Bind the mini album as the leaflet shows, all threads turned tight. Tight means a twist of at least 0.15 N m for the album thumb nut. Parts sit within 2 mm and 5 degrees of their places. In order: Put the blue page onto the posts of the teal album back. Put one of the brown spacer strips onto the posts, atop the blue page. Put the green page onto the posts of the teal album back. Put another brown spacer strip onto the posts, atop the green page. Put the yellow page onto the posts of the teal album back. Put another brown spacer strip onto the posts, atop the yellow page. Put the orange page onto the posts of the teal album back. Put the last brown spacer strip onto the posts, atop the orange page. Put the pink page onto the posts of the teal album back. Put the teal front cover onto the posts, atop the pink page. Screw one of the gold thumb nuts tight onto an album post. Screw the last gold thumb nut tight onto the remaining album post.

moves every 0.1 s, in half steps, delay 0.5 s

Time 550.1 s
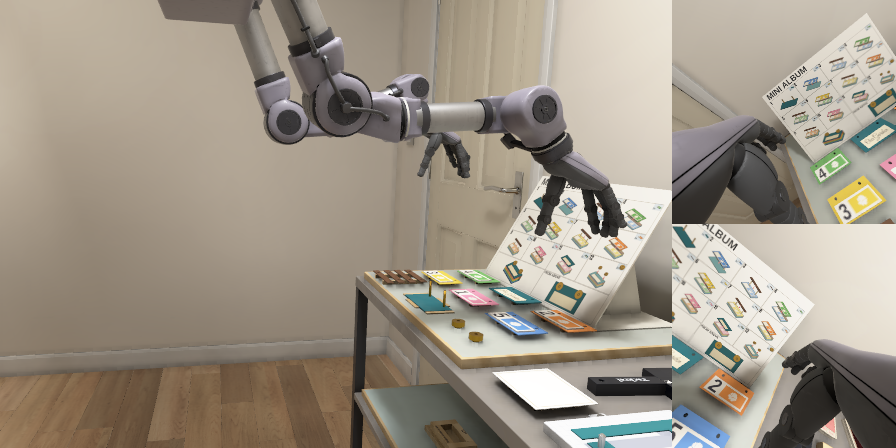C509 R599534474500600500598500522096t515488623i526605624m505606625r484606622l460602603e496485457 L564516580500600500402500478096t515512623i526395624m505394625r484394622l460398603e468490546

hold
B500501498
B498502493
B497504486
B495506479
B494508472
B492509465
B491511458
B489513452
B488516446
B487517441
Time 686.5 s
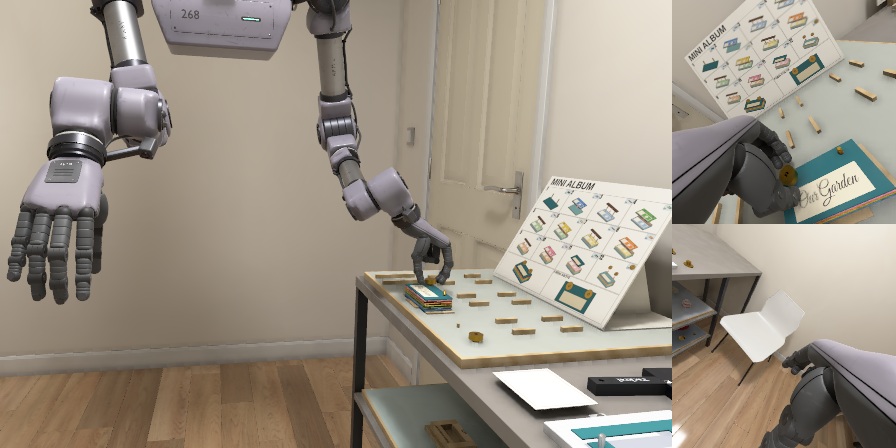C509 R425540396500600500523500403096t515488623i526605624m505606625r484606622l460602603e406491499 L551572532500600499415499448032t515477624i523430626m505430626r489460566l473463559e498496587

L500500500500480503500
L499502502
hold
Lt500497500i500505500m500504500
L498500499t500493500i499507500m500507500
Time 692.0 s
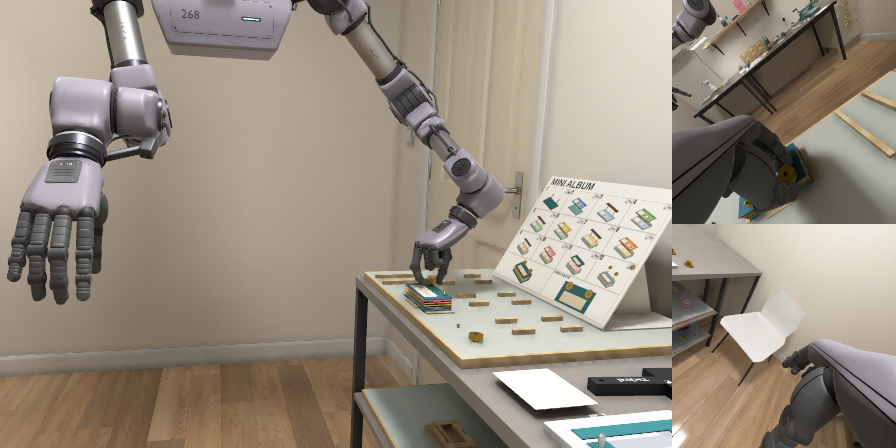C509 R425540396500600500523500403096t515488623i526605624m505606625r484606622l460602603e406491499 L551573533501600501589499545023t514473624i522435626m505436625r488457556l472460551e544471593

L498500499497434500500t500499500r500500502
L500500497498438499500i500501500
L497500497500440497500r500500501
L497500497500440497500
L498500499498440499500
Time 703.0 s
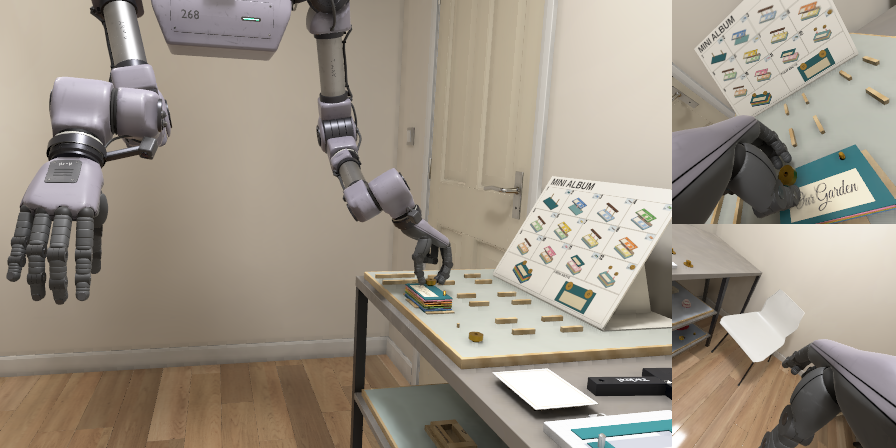C509 R425540396500600500523500403096t515488623i526605624m505606625r484606622l460602603e406491499 L551572532500600498421499439031t515476624i523430626m505430625r489460566l473462559e498497584

L496500502502494504500
hold
L501500498i500502499
Lt500496500i499505499m500504500
L497502500t500493500i499508500m500507500
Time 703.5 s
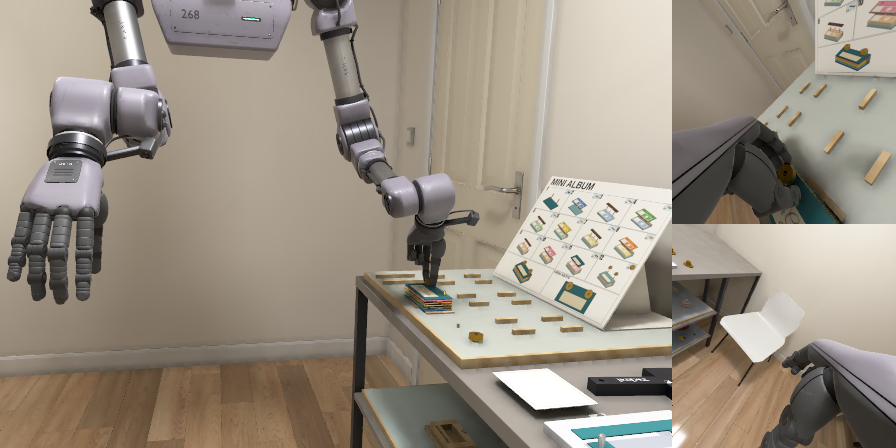C509 R425540396500600500523500403096t515488623i526605624m505606625r484606622l460602603e406491499 L551572532501600500499500400031t515476624i523430626m505430625r489460566l473462559e511498572

Lt500490500i499509500m500510500
L497500500t500498500i500499500m500501500
Lt500495498i500501499m500500499r500500498l500500499
L497500500500502500500t501490496i500504498m500502498r500500497l500500497
L499502502500538500500t501490497
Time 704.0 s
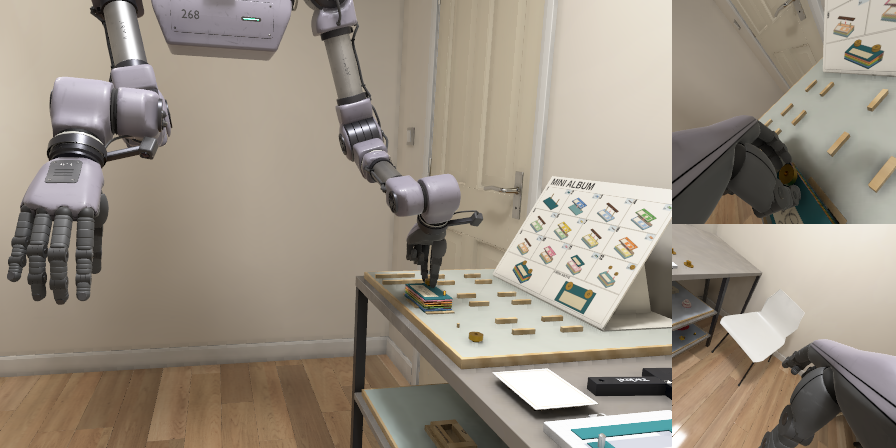C509 R425540396500600500523500403096t515488623i526605624m505606625r484606622l460602603e406491499 L551572532500600500500500400027t515474624i522433625m505432625r489460566l473462559e511498571

L500502500500584500500t501492498i500506499m500504499r500500497
L496502502500614500500i499507498r500500497l500500498
L496500502500620500500t500491498i499508498m500504499l500500498
L497502500498622499500t500489497i499509497m500505498r500500497l500500498
L497502500498622499500l500499498
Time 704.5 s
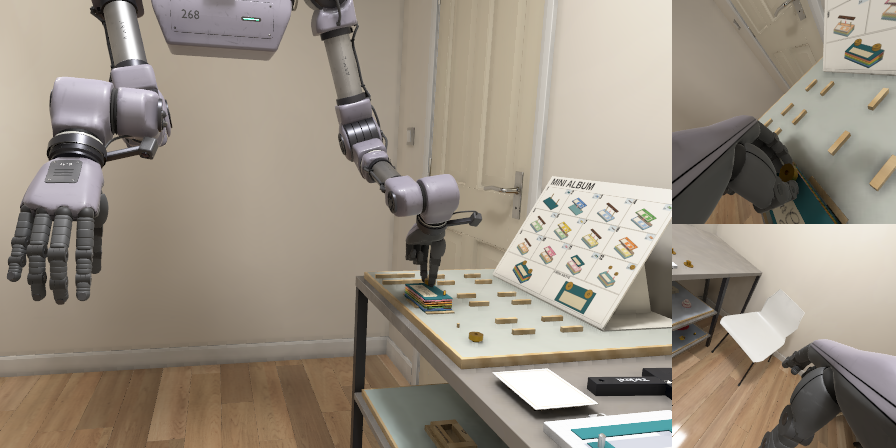C509 R425540396500600500523500403096t515488623i526605624m505606625r484606622l460602603e406491499 L551572532500600500497500400018t515469623i522435625m505436624r489460564l473462557e509498572

L497500500497622500500r500499497l500499498
L497500500499624502500t501489497l500499498
L498500499497622500500l500499498
L498500499497624500500r500499499
L497500500497614500500
